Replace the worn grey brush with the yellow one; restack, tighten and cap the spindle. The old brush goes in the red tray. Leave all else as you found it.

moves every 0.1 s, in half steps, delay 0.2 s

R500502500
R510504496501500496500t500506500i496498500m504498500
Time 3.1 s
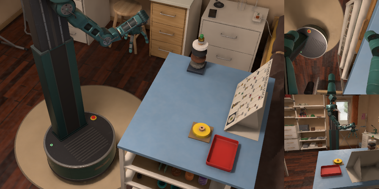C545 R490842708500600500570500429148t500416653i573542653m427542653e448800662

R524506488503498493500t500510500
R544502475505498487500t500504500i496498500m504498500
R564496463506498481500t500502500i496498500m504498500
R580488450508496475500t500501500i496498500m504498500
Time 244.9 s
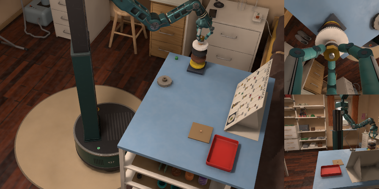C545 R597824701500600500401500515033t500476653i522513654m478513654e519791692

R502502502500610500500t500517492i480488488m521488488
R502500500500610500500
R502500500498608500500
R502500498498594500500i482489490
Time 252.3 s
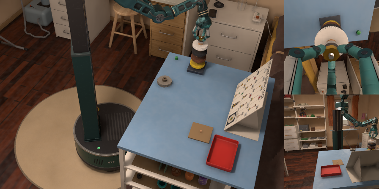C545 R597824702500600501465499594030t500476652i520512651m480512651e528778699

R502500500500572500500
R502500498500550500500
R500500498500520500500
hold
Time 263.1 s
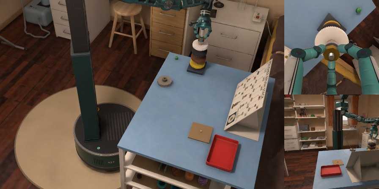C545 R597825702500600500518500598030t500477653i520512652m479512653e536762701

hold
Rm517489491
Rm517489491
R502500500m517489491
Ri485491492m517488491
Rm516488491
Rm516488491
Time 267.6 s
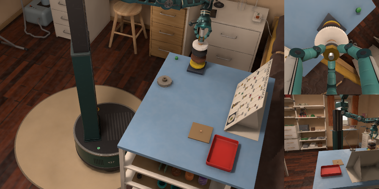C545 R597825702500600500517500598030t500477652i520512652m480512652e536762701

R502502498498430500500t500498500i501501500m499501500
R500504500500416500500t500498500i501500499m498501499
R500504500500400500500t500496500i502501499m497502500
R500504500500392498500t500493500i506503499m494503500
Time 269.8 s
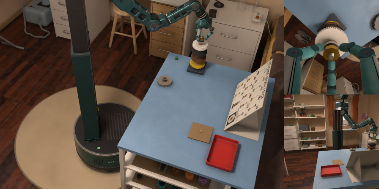C545 R597824702500600500400500509034t500475653i521512653m478513653e519792690

R500504500500588500500t500511494i485491491m516491491
R502502500498608500500t500513495i486492493
R502502500498610500500t500514494i485491492m517490491
R502502500500610500500t500515493i483490491m519488490
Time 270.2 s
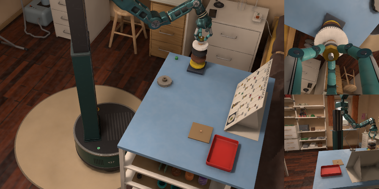C545 R596825702500600500419499559031t500475652i519511651m479512652e521788695

R502500498500608500500t500517492i481489489m521487488
R502500498498594500500i481489490
R502500498498578500500
R502500498500568500500m521487489
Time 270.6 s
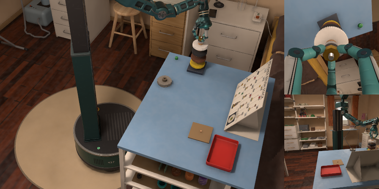C545 R597825702500600500485500599030t500476651i519511651m479512651e531774700

R500500496500544500500
hold
hold
R500500498500500500500m521487489
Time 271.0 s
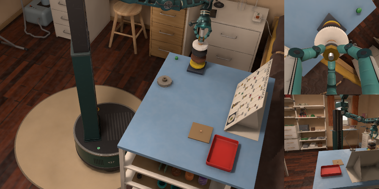C545 R597825702500600499517501598030t500476651i519511651m479512652e536762701

Rm521487489
Rm521486489
Rm521486489
Rt500515494i483490491m519488490
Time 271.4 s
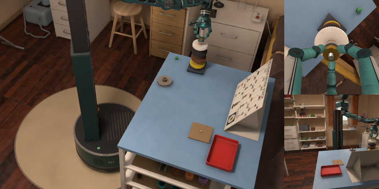C545 R597825702500600499518501598031t500476652i519511651m479512652e537761701

Rt500507497i492495496m509494496
R500500496502498500500t500499500i500500501m499500500
R500500496504476500500i501501500
R500502496502446500500t500498500i501501500m499501500
R500502498500428500500t500498500i501501499m499501500
R500504500500414500500t500496500i502501499m497502500
R502504502500400500500t500496501i505503500m495503500
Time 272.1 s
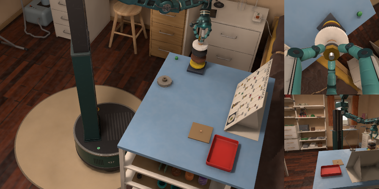C545 R597824701500600500499500600035t500474652i522513652m477513652e533769700

R500504500500392500500t500496501
R500502498500390500500
R500502498500390500500t500498500
R500502500502390498500
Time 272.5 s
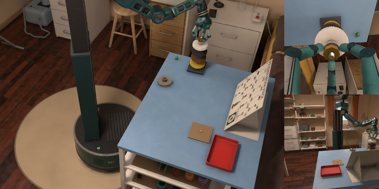C545 R597824702499600500433500575044t500470652i526515652m473516652e524784697

R500502498502422498500i501501500
R500502498500468498500
R500504500500494500500
R500504502
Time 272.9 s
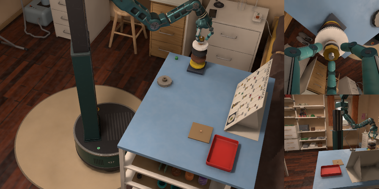C545 R597824701500600500400500508048t500468652i527516652m472516652e518792690

Rt500501500m501500500
Rt500506500i495497500m506497500
Rt500512500i491495500m510494500
R500502500500502500500t500512500i490495500m510494500
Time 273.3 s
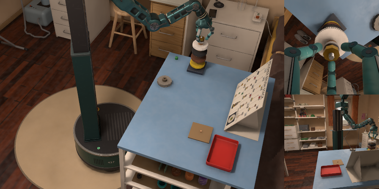C545 R597825702500600500400500508048t500468652i528516652m472516652e518792690

R500502500500504500500t500505500i491495500m504497500
R500504500500534502500i499500500m503498499
R500504500500578502500t500509495i491495495m512493494
R500504502500604500500t500517492i483490490m520488489
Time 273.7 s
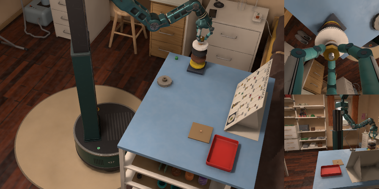C545 R597824701500600500400500509033t500476654i521512653m478513654e519792690

R500504500498610500500t500520491i479488488m523486487
R500502500500610500500t500520491i479488488m524486487
R502502500500608500500
R502502500498598500500m523486487
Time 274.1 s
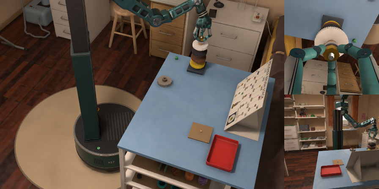C545 R596825702500600500429499571030t500477652i520511652m479512652e523786696

R502502500498584500500m523486487
R502502500500574500500
R502502498500552500500t500517493i483490491m520488490
R500502498500524500500t500514494i486492493m516490492
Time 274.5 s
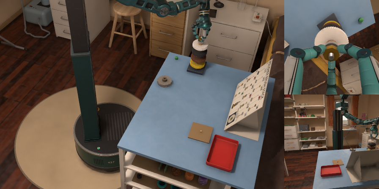C545 R596825702500600500501500600030t500477652i520511652m479512652e535766701

Rt500515493i485491492m517489491
Rt500517493i483490491m520487490
Rt500518492i481489490m521487489
Rt500509497i491494496m510493496
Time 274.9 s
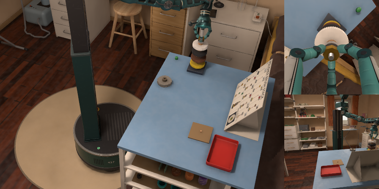C545 R596825702500600500518500598030t500477652i520511652m479512652e536762701

R502502498500498502500t500499500i500500501m501500500
R502502498500478500500i501501500m499500500
R502502498502450500500t500498500i501501500m499501500
R500504498500432500500t500498500i501500499m498501500
R500502500500416500500t500497500i501501499m497502500
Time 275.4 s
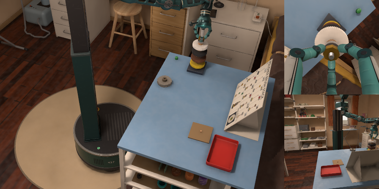C545 R597825702500600500507500600034t500475653i522513653m478513653e534768700

R500504500500400500500t500494499i506503499m495503499
R500504500500392500500t500494500i505503500
R498502500500390500500t500496500m497502500
R498502498500390498500
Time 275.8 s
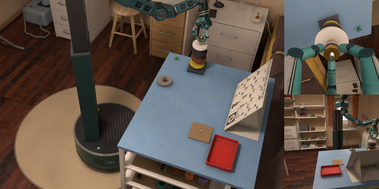C545 R597825702499600500443499582042t500470652i525514652m474515652e524784697

R500504498500390498500
R502502498500418498500
R502502500500464500500
R500504500502492500500
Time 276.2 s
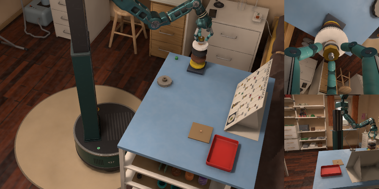C545 R597825701500600499401500516047t500468653i527516652m472516653e519792691

hold
hold
Rt500501500m501499500
Rt500506500i495497501m506497500
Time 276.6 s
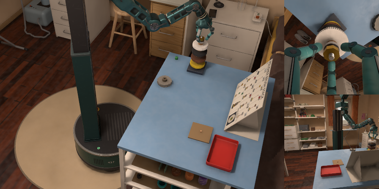C545 R597825702500600500400500508047t500468653i527516652m472516653e518792690

R500502500t500512500i491495501m511494500
R500502500500502502500t500512500i490494500m511494500
R500502500500510502500t500503499i496498498m504498498
R500502500500548500500t500507496i491495495m510494494
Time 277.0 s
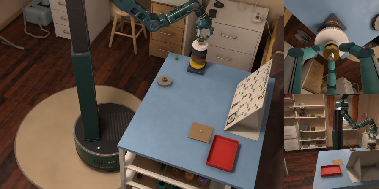C545 R597825701500600500400500508033t500476653i522513653m478513654e519792690

R500504500500588500500t500513493i484491491m518490490
R500502500498606500500t500517492i481489490m521487488
R500500500498610500500t500518491i480489489m522487487
R502500500500610500500
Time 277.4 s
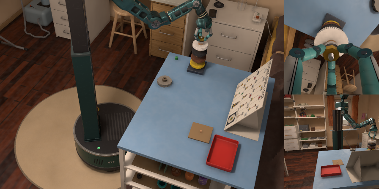C545 R596825702500600501414499550031t500476652i520511652m479512652e520790693

R502500500500608500500t500518492
R502500498498594500500m521487488
R502500498498580500500
R502500498500568500500
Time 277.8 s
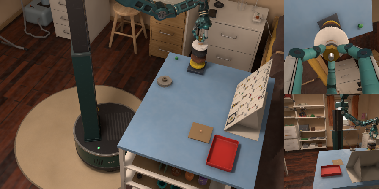C545 R596825702500600501477500597030t500476652i520511651m480512652e528778699

R502500498500544500500
hold
hold
R500500496502500500500m521486488
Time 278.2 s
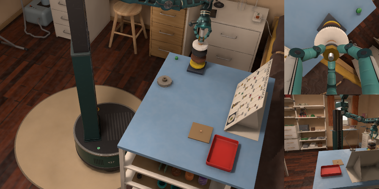C545 R597825702500600499518501598030t500476652i520511651m480512652e537761701

Ri481489490m521486488
Rm521486488
R500502498500500500500m521486488
Rm521486488
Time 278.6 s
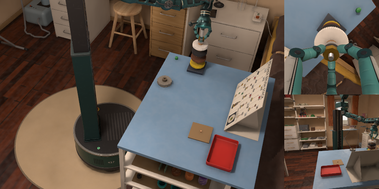C545 R596825702500600500518500598030t500476652i520511651m480512652e537761701

Rm521486488
Rm521486488
Rt500516492i483490491m519487489
R500500498t500507497i492495497m509494496
R500500498502496500500t500499500i500500501m500500501
R502500498502476500500i501501500m499500500
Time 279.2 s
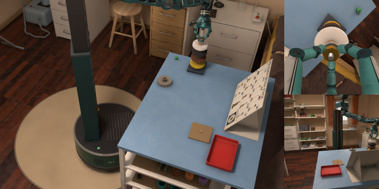C545 R596825702500600499518501598030t500476652i520511651m479512652e537761701

R502502498502448500500t500499500i501501500m499501500
R500504498500432500500t500498500i501501499m498501499
R500504500500418500500t500496500i502501499m497502499
R500504502500402500500t500494500i505503500m495503500
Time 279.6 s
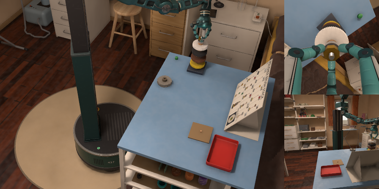C545 R597825702500600500493500600035t500474652i522513652m478513652e534768700

R500504500502392498500
R500502498502390498500
R498502498500390500500i502501500
R500502498500390500500
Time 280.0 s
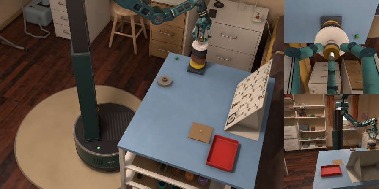C545 R597825702500600501421499561046t500468652i527515652m473516652e522787695

R502504498500418498500
R502502500500462498500
hold
hold
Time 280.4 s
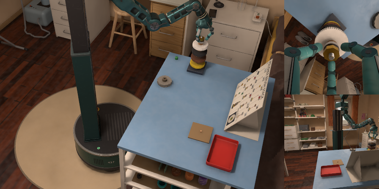C545 R597825701500600500400500508047t500468652i528516652m472516652e518792690

hold
Rt500505500i495497500m505497500
R500504498500502500500t500511500i491495500m510494500
Rt500511500i490495500m510494500
R500502500500510500500t500501500i498499500m502499500
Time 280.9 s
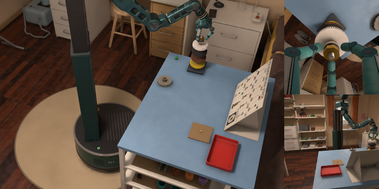C545 R597825702500600500400500508043t500471652i526515652m474515652e518792690

R498502502500548500500t500505497i492495496m509495495
R500504502500588502500t500512494i484491491m518490490
R502504500500606500500t500518491i480488488m522487487
R502502500500610500500i482489490
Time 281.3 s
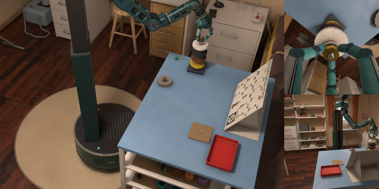C545 R596825702500600500405500532032t500475652i520512652m479512652e520790693

R502500500500610500500m520488489
R502500498498608500500
R502500498498594500500
R502500498500578500500m520488489
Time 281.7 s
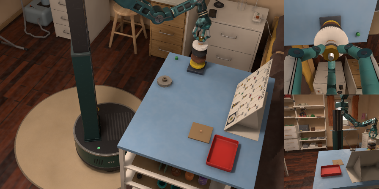C545 R596825702500600501459499591030t500476651i519511651m480512651e528778699

R502500498500570500500
R500500496500546500500
Rm519487489
Ri483489491m519487489
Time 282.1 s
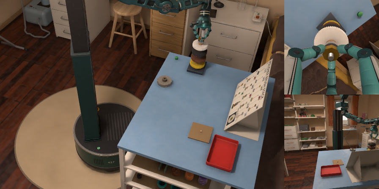C545 R597825702500600500515500599030t500476651i519511651m480512651e536762701

Ri483489491m519487489
R500500498500500500500i483489491m519487489
Ri483489491m519487489
Ri483489491m519487489
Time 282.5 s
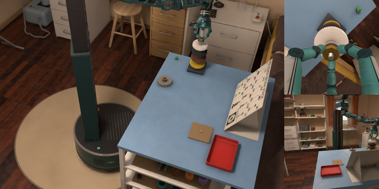C545 R597825702500600500518500598030t500476651i519511651m480512651e536761701

Ri483489491m519486489
Rt500515494i485490492m517488491
Rt500507498i493495497m508494497
R500500496502496500500t500499500i500500501m500500501
R500502496502476500500i501501500m499500500
R500502496500448500500t500498499i501501499m499501499
